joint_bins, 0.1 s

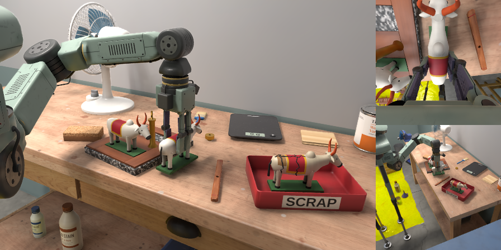R joints -29 110 72 112 64 98 -75, 575 -221 77, 0 0 -100, -23 -97 1, 38. Torso joints 581. Base. Camera -98 -557 417, 85 38 -36, 42 -91 2

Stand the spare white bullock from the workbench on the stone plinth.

132 129 126 117 128 134 146 64 128 128 128 128
